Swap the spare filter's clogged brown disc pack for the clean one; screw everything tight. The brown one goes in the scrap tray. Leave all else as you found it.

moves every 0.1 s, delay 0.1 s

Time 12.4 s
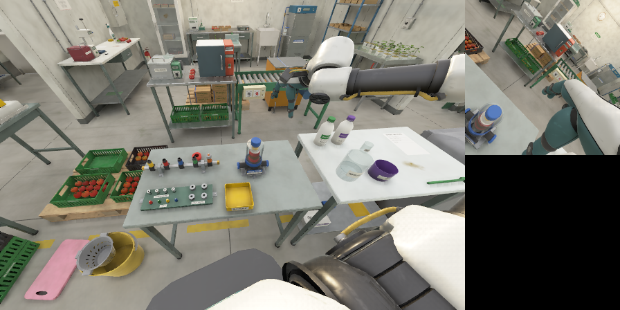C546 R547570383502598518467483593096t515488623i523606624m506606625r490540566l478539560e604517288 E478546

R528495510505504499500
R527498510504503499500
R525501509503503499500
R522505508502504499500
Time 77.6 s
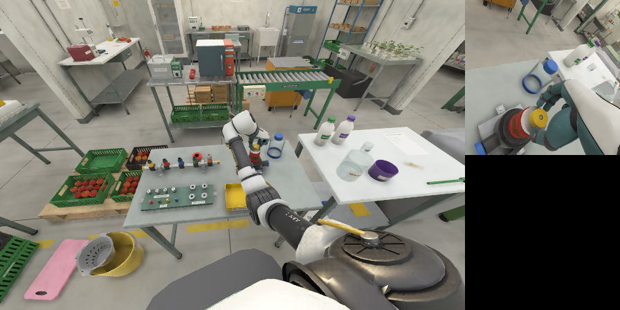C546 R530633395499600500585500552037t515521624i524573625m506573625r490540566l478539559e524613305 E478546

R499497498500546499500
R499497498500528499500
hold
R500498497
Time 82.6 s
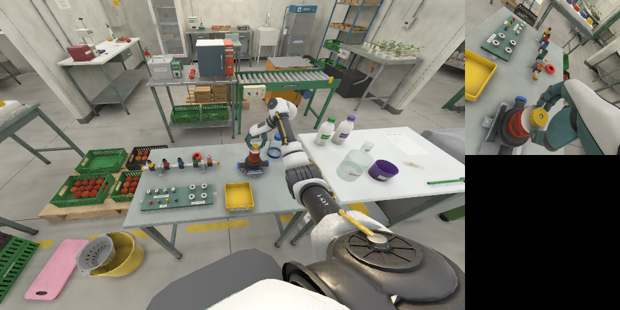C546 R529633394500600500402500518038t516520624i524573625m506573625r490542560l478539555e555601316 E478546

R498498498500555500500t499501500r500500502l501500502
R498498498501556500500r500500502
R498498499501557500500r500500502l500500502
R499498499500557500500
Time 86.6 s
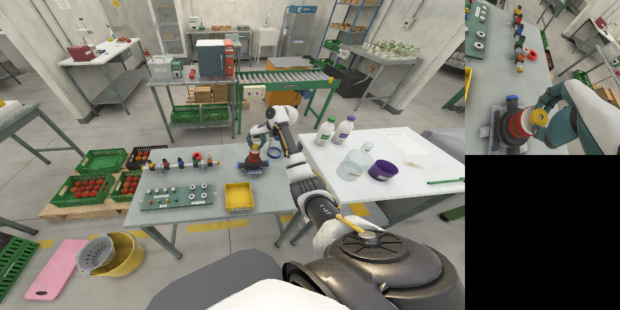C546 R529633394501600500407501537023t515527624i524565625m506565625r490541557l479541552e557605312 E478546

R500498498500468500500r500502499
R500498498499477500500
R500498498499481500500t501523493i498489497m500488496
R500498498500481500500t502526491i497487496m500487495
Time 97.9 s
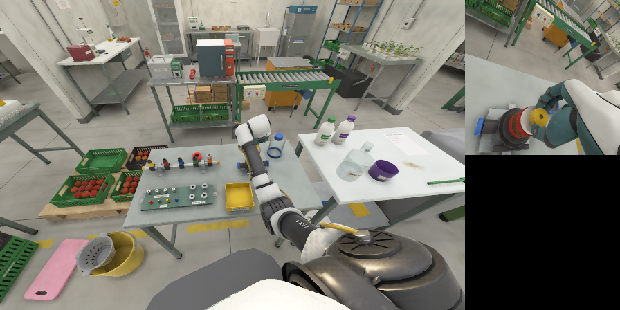C546 R529633394500600500521500598023t516527624i524566625m506566625r490540562l479539556e537619299 E478546

R499497499500441500500r500501497l500500498
R499497499500441501500
R500497499500443501500
R500497499500445501500r500501498l500501499
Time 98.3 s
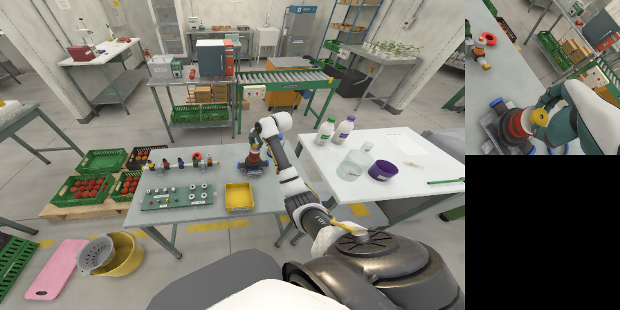C546 R529633394501600500442501581023t516527624i524565625m506566625r490541559l479539553e555614303 E478546

R500497499499447501500
R500497499499449501500
R499497499499457501500r500501498l500501499
R499497498500468501500
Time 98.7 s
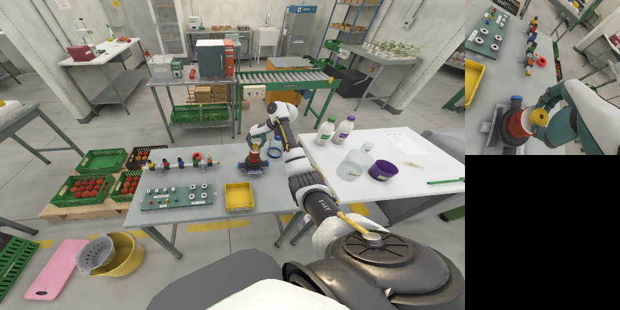C546 R529633394501600500402500520023t516527624i524566625m506566625r490542557l479540552e555601315 E478546

R500497498500477500500
R500497498500480500500
R499497498500481499500t500521493i498488497m500489496r499501500l500501499
R499497499500481499500t499517495i498490497m500490497
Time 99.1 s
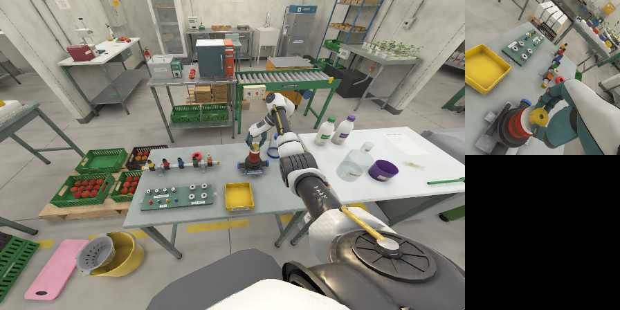C546 R529633394499600500402500482023t516528624i524566625m506566625r490542556l478541551e548591323 E478546

R499497498500484500500l500501500
R499497498500491500500t499520493i498488496m500489495
Rt499524492i498487496m500488495
Rt500525492m500487495
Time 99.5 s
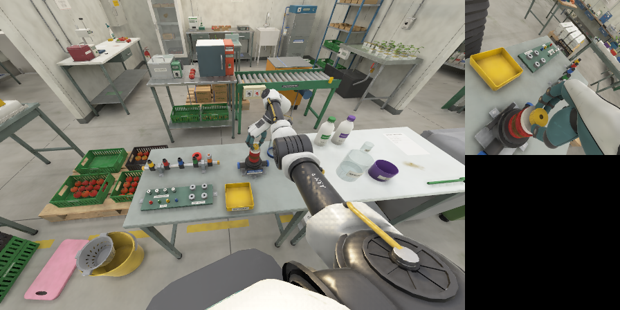C546 R529633394500600500408500462023t516527624i524566625m506566625r489543556l478542551e542578329 E478546

Rt499525491i498487496
Rt499520494i499489497m500490496
R499497498500501500500t500508498i499496499m500496498
R499497498500503500500t500499500i500501500m500501500
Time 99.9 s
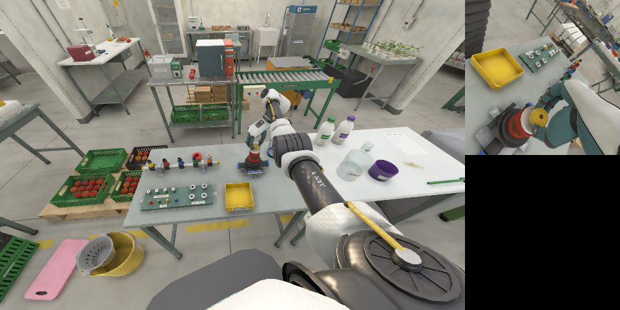C546 R529633394500600500408500461023t515527624i524566625m506566625r489543556l478542551e541577329 E478546

R500498498500509500500t500497500i499503500m500503500
R500498498500516499500t500496500i500505500m500504500
R500498497500524499500t500495500i500506500m500506500r500500503l500500502
R500498497500531500500t500497500i500505500m500504500r500498506l501498505
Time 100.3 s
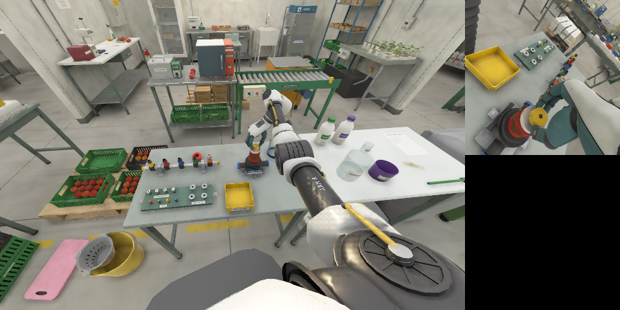C546 R529633394500600500404500472030t516524624i524569625m506569625r489543556l478542551e545585326 E478546

R500499497500534501500i500502500r500499504l501497505
R499498498500539501500r500498506l501498505
R498498498500547500500r501498503l500500503
R499498498500552500500r501498503l500500502
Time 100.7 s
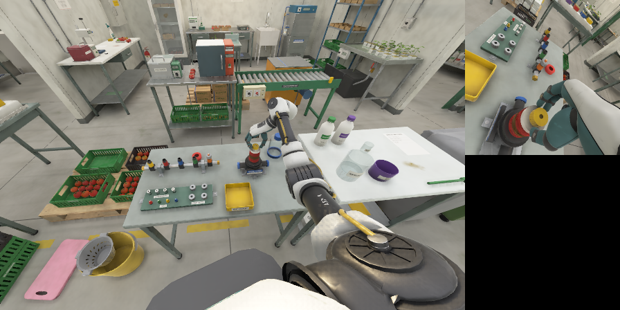C546 R529633394500600500402500519037t516521624i524573625m506573625r490541562l478539556e555601315 E478546

R498498498500553500500r500500502l501500502
R498498498500554500500
R498498499501554500500
R499498499501554500500t499500500
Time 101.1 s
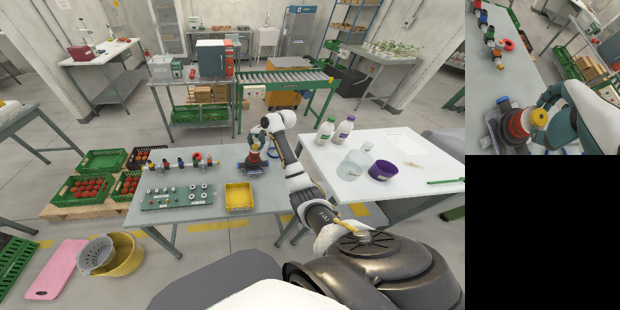C546 R529633394500600499440501580037t516521624i524573625m506573625r490540565l479539559e556613304 E478546

R499499499500554500500
R499499499499554499500
R499499499499554499500
R499498499499554499500
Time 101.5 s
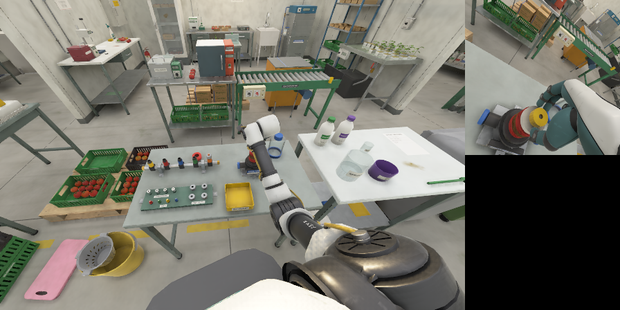C546 R529633394499600500512500599037t515521624i524573625m506573625r490540566l479539559e540619299 E478546

R499499499499554499500
R499498499499554499500
R498498499499554499500
R498498499499553499500
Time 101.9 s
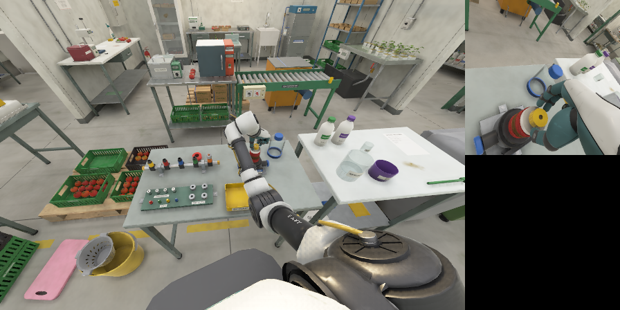C546 R530633394499600500577501564037t515521624i524573625m506573625r490540566l479539559e524613304 E478546

R499498498500551499500
R500497498500541499500
R500497498500523500500
R500497498500507500500
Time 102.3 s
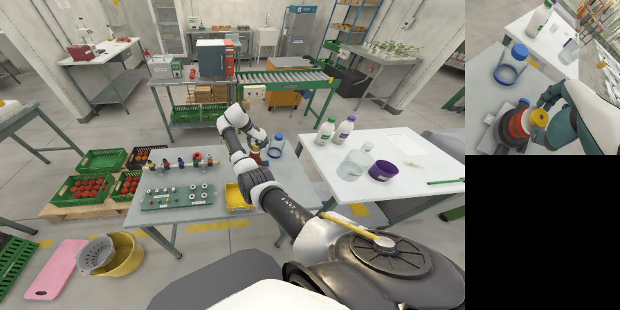C546 R529633394500600500600500500037t515521624i524573625m506573625r490540566l479539559e517598316 E478546

R500498497
hold
Rt500504500i500495500m500495500
R499498499500499500500
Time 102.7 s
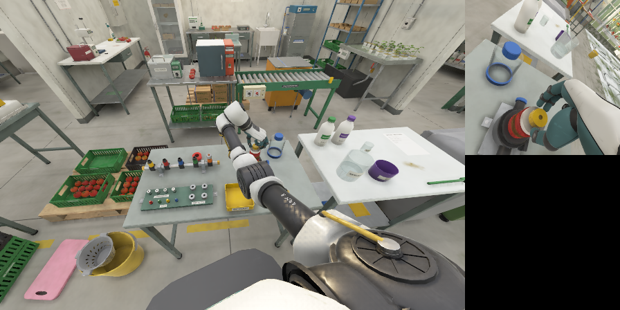C546 R529633394500600500600500494037t515521624i524573625m506573625r490540566l479539559e516596317 E478546

R499498499500498500500i500495500m500495500
R500498499500498500500t500503500i500495500m500495500
R500499498500498500500t500503500i500495500m500495500
R500498498500498500500t500498500i500494500m500501500
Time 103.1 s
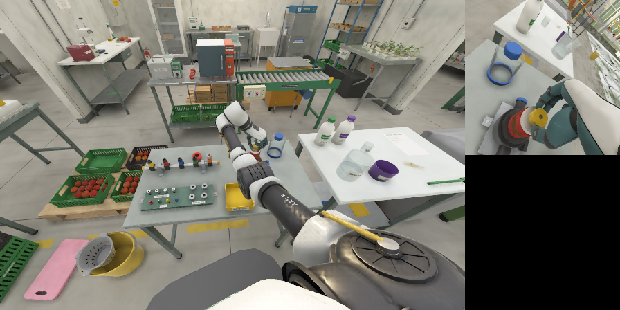C546 R529633394500600500600500495028t515524624i524567626m506567625r490540566l479539559e517597317 E478546

R499498499500497500500t501509498i499496499m500496498l500500499
R499499499500490500500t502520495i498492497m500492496r500500497l500500497
R499499499500480500500t502523494i498491497m500490496
R499498498501466500500t501519495m500491497r500500497
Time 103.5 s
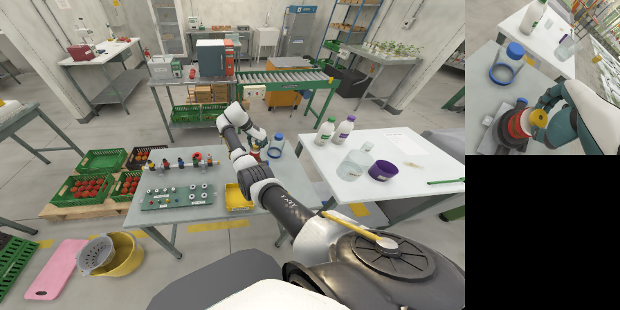C546 R529633394500600499600500502025t515525624i524565626m506566625r490540565l479539558e517599315 E478546

R499498498501455500500t501521494i499489497m499490497r500500497l501501498
R500498498500449500500t501521493m499489496l501501498
R500498499500447500500t501524492i498487496m499487495r500500497l501501498
R499498499500446500500t502527491i498486495m500487495r500501497l500500498
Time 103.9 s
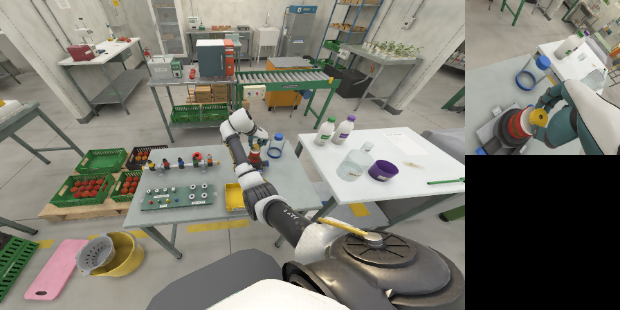C546 R529633394500600500583500556024t516526624i524566626m506566625r490540561l479540555e522612306 E478546

R499498499500447500500l500500498
R500498499500447500500r500501497l500500498
R499498498500447500500t502527491l500501498
R499498498500447501500
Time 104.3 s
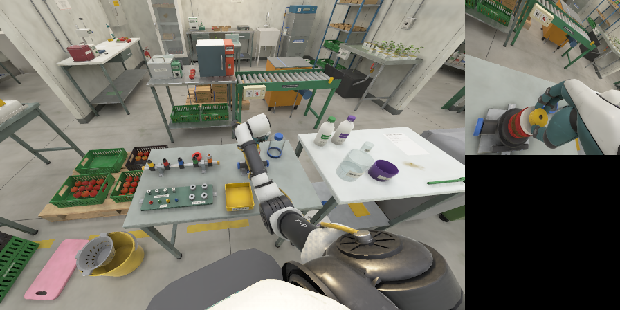C546 R529633394500600500522500598023t515526624i525565625m506565625r490541558l479540553e537619300 E478546

R499498498500447501500r500501499l500501499
R499498498500447501500
R499498498499447501500
R500498498499447501500
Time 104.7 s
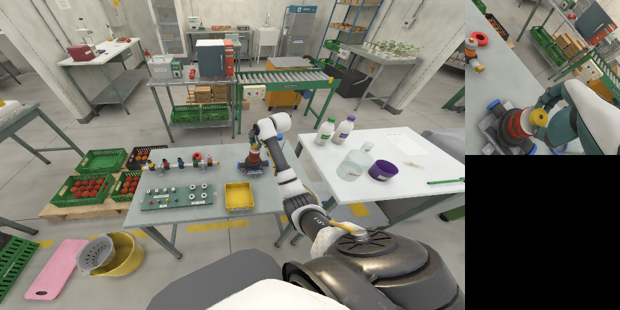C546 R529632394501600500450500587023t515527624i525565625m506566625r490542556l478542551e554615302 E478546

R500498498499447501500
R500498498500449501500
R500498498500452500500
R499496498500464500500
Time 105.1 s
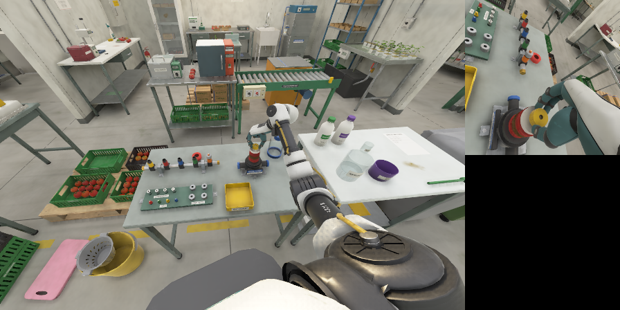C546 R529632394500600500405500531023t514527624i525565625m506566625r490542556l478542551e557604313 E478546

R499493498500482500500
R500492498
R500494498500500500500
hold
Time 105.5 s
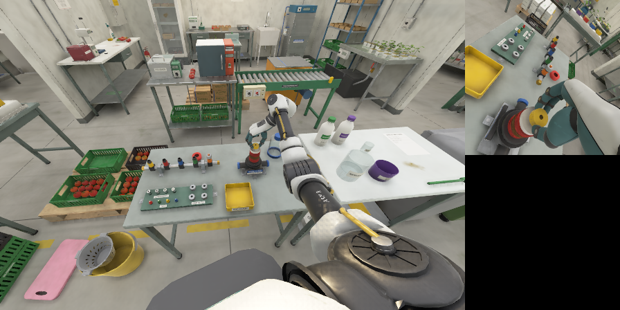C546 R529631394500600500400500499023t514527624i525565625m506566625r490542556l478542551e552596319 E478546

hold
R499497499
R499491498t505527491i497487496r499501499
R502485497500501500500
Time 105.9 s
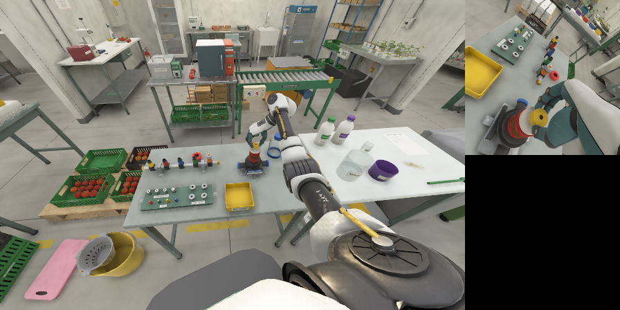C546 R529631394500600500400500499023t514527624i525565625m506566625r490542556l478542551e551596320 E478546

R513485494500505500500
R527491491500509500500
R540502487500512500500
R547511484500514500500
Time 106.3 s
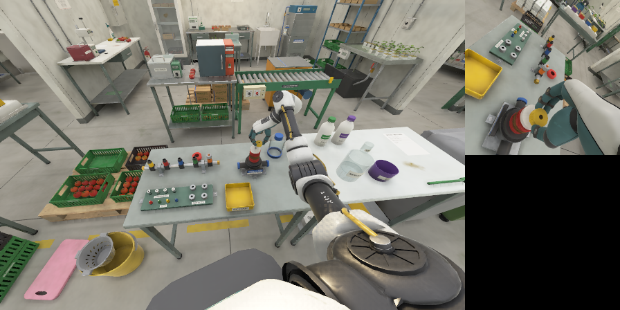C546 R534626393500600500400500505023t515527624i524565625m506565625r490543556l478542551e558597318 E478546

R549520484500516500500
R546525485500516500500
R541531486500516500500
R537535487500515500500
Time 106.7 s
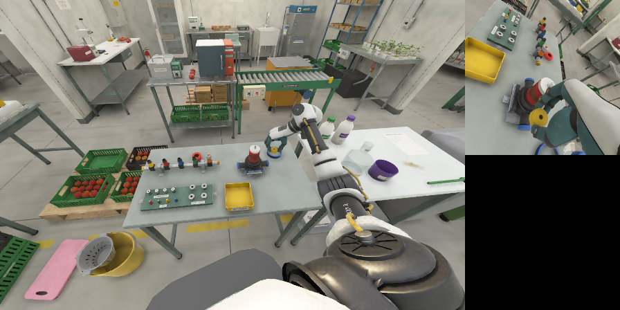C546 R553634387500600500404500526023t515527624i524565625m506565625r490543556l478542551e578600306 E478546

R532541489500515500500
R527546491500516500500
R520550493501516500500
R514552494501515500500
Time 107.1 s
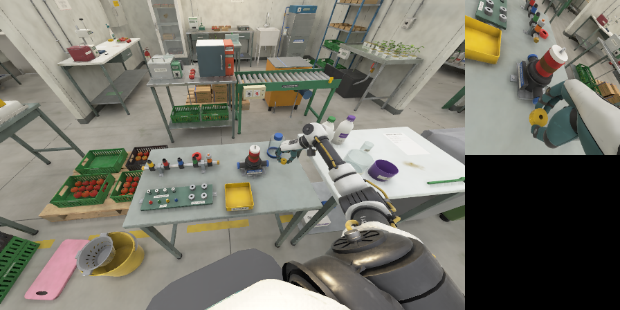C546 R567651383500600499412500547023t515527624i524565625m506565625r490543556l478542551e589601295 E478546

R506545496500512500500
R501536498500510499500
R499523500
R499515499
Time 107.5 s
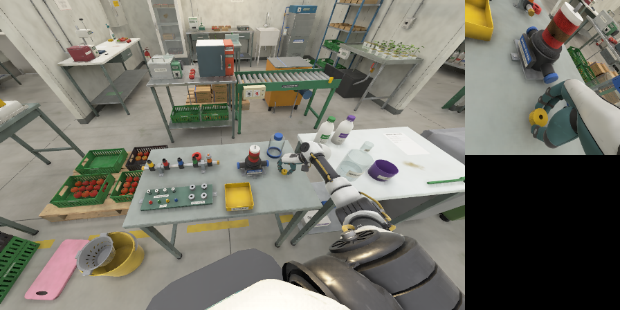C546 R571670382499600499422500562023t515527624i524565625m506565625r490543556l478542551e586607291 E478546

R499505499
hold
hold
R499499499
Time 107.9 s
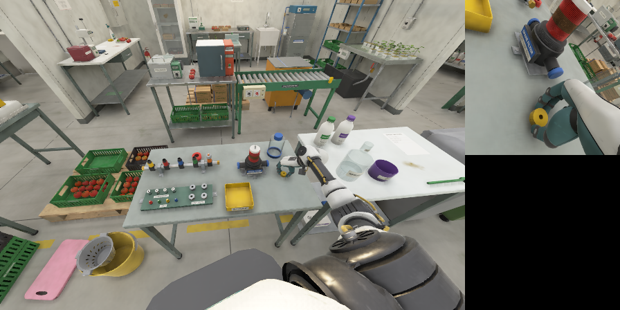C546 R571674382500600500423500563023t515527624i524565625m506565625r490543556l478542551e584609291 E478546

hold
Rt501514496i499493498m500493498
R499499499500499500500t500501500i500500501m500499500
Rt500498500i500502500m500502500
R499498499500498500500t500496500i500504500m500504500
R499494499t500491499i500510499m500510499r500499502l500499501
R499485499t500480499i499521499m500521499r501497503l500500503
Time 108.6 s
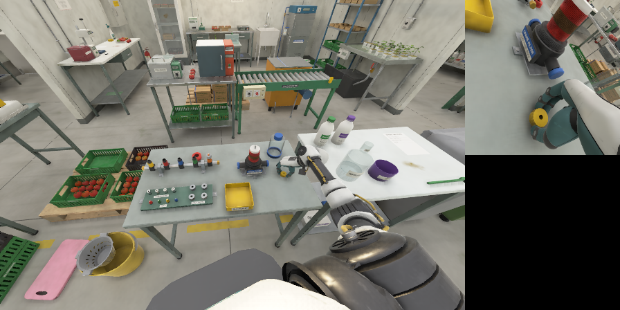C546 R571674382500600500422500562029t515524624i525567626m506568625r490543556l478542551e584608291 E478546

R499472499t500484500i499517500m500517500r500498506l500499503
R497458500t500491500r500499504l501498506
R493448501
R487445502r500501504l500500503
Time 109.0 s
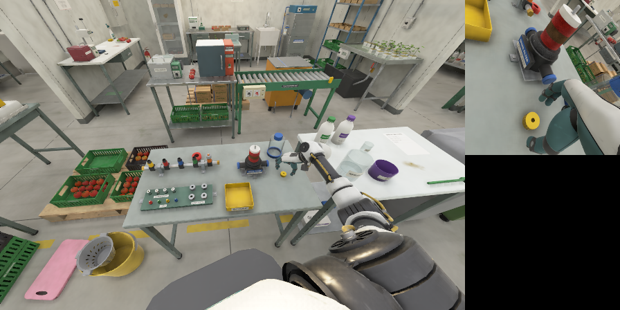C546 R571665382500600500421500562065t515506624i524587625m506587625r490540561l478540555e589605290 E478546

R480447504500501500500l500500502
R474450507r500500502
R468453509r500500502
R463458510
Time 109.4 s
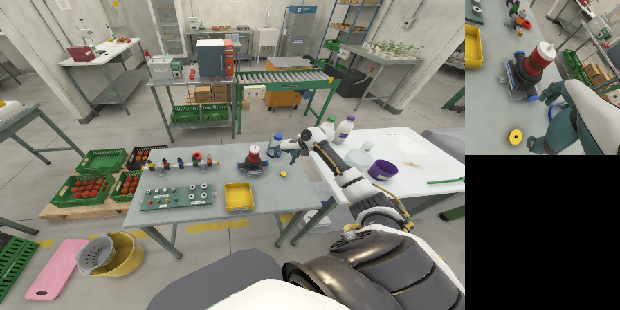C546 R564643384500600500422500562065t515507624i524587625m506587625r490541565l478539559e593599292 E478546

R459463511r500500501
R455468512500501500500
R452475513
R450483514
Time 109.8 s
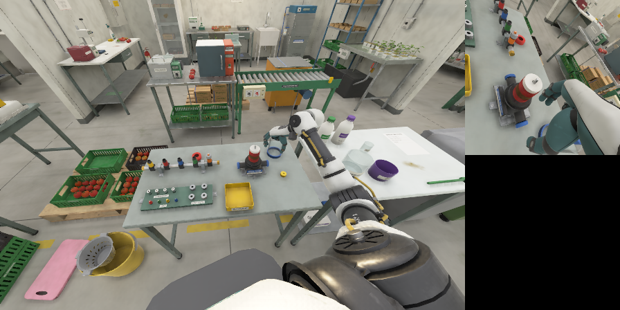C546 R548628389500600500422500563065t515507624i524587625m506587625r490541566l478539559e581603300 E478546

R455495512
R467510508500500500500
R482525503
R494536500
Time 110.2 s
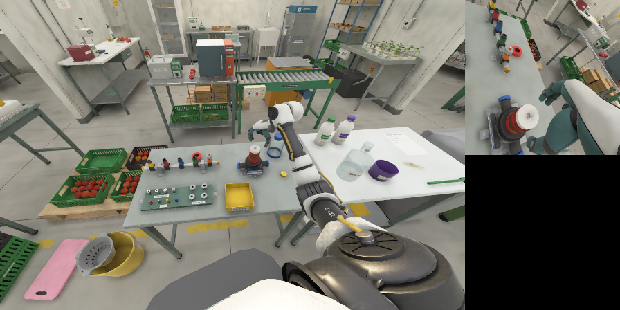C546 R531626394500600500422500563065t515507624i524587625m506587625r490541566l478539559e561608307 E478546

R499535498
R500527498
R499514499
hold
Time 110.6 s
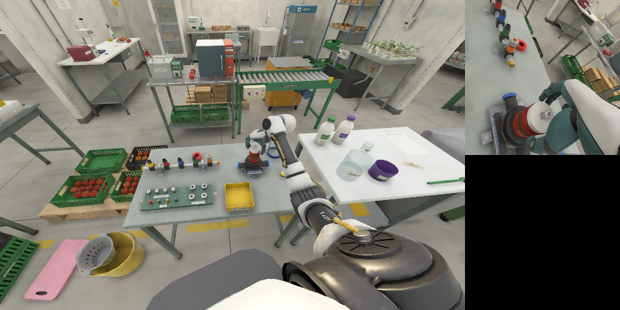C546 R529640394500600500422500563065t515507624i524587625m506587625r490541566l478539559e558612305 E478546

R499499499500501500500
hold
hold
R500498498500499500500t500507500i500495500m500495500
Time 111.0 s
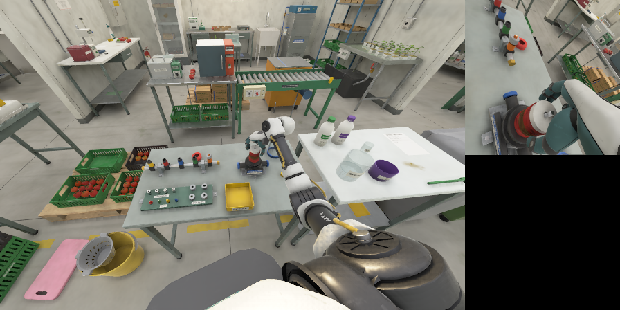C546 R529642394500600500423500564065t515507624i524587625m506587625r490541566l478539559e558612304 E478546

R500498498500498500500
R499498499500498500500i500495500m500495500
R499498499501498500500t500505500i500495500m500495500
R499498499501498500500i500495500m500495500
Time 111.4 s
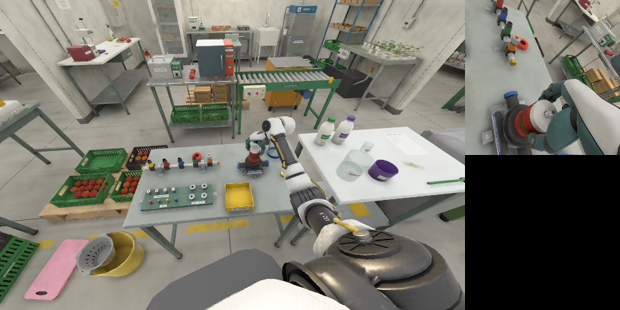C546 R529642394500600500422500562054t515513624i524582625m506583625r490541566l478539559e558612304 E478546

R499498498500498500500t500499500i500495500m500495500
R499498498500498500500t501507500i500497500m500498500
R500498499500498500500t501517498i499495499m500495498r500500497l501500498
R500498499500498500500t502525496i499492499m500492498
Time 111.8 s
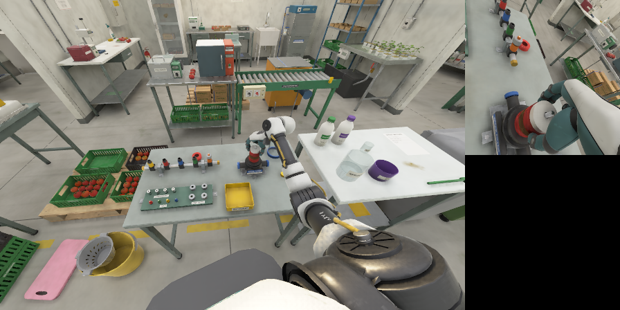C546 R529642394500600500420500560051t515512624i524579626m506579625r490541566l478539559e558612305 E478546

R500496499500498500500t501522497i499491499m500491498r500500497l501501497
R499489498t501522496i499488498m500488497r500500497
R499479499l501500498
R499464499r500500497l500500498
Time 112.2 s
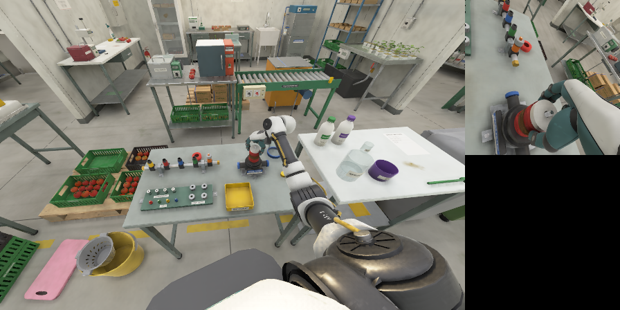C546 R529641394500600500419500558049t515516624i524580625m506580625r490541562l479540556e558611305 E478546

R500453497500501500500
R504458489i499488499r500501497l500500498
R510473479500501500500
R517496468500501500500t502522496m499489498r500501497l500501498
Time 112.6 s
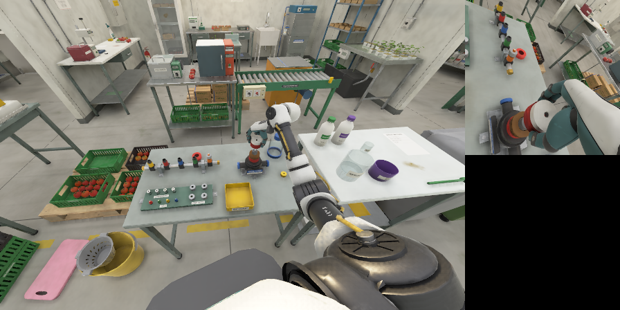C546 R530625393500600500419500559049t515516624i524579625m506580625r490541559l479540554e561608308 E478546

R521515461500502500500
R521528458
R519534460r500501499l500501499
R517538463499501500500
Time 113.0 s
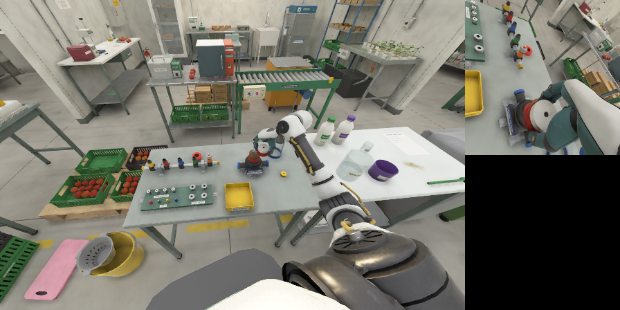C546 R537630379500600500420500561049t515516624i524580626m506580625r490542557l478541552e581608295 E478546

R516540466
R515542469500502500500
R514545471
R512548476500501500500
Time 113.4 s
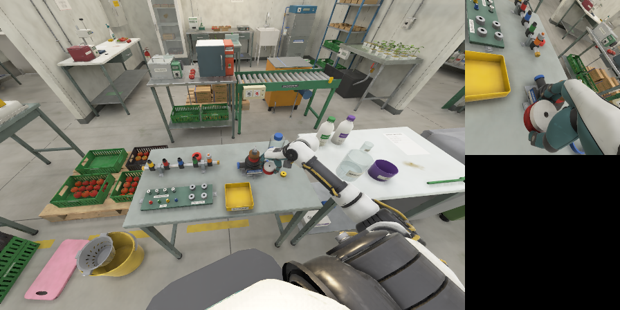C546 R544646365500600500421500562049t515516624i524579626m506580625r490542556l478542551e597603279 E478546

R510549481500501500500
R505544488
R501536494500501500500
R499525499
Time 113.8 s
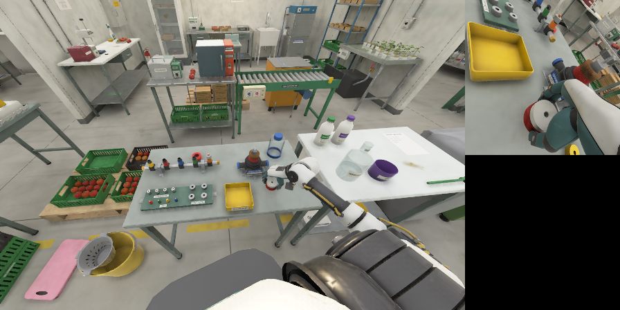C546 R549666357500600500422500563049t515516624i524579626m506580625r490542556l478542551e597608270 E478546

R499515500
hold
R499500500
hold
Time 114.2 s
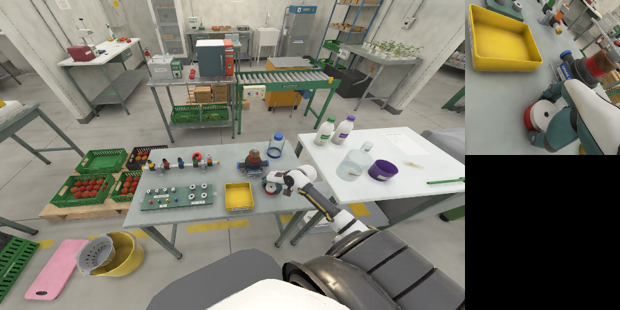C546 R549674357500600500423500564049t515516624i524579626m506580625r490542556l478542551e592613268 E478546

hold
hold
hold
R499499500
hold
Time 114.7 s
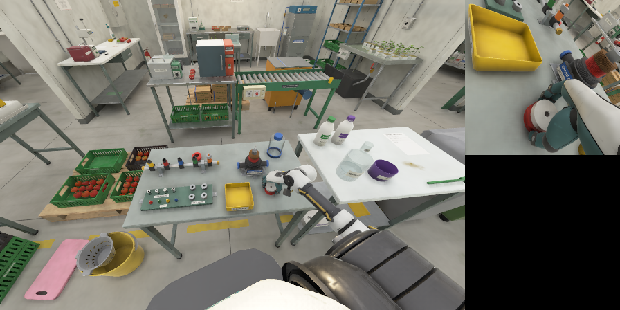C546 R549674357500600500423500564049t515516624i524580626m506580625r490542556l478542551e592613268 E478546

hold
R499499500
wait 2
R499499500500499500500t500516497i499491499m501492498
Rt500506500i500497500m500497500
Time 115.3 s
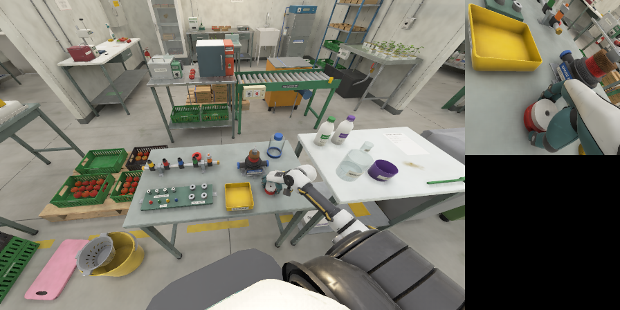C546 R549674357500600500423500563049t515516624i524580626m506580625r490542556l478542551e592614268 E478546

R499499500500498500500t500499500i500501500m500501500
R499497500t500497500i500503500m499503500
R499489500t500496500i500505500m500505500
R499479500t500492500i500508500m500508500r500500503l501498502
